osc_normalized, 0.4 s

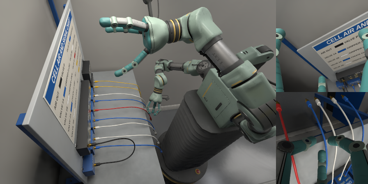R 388 -130 896, 24 50 -83, 45 70 55, 26, tips 0 -21 146, 18 11 146, -18 11 146. L 655 40 1535, 98 0 -17, 0 -100 0, 142, tips 0 82 147, 71 -41 147, -71 -41 147. Base. Camera 675 392 1732, -20 -64 -74, -97 21 8

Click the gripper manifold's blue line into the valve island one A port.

[-0.118, 0.023, -0.330, 0.196, 0.089, -0.239, 0.63, 0.000, 0.000, 0.000, 0.000, 0.000, 0.000, 0.000, 0.000, 0.000, 0.000, 0.000, 0.000, 0.000, 0.000, 0.000, -1.00, 0.000, 0.000, 0.000, 0.000, 0.000, 0.000, 0.000, 0.000, 0.000, 0.000, 0.000, 0.000]
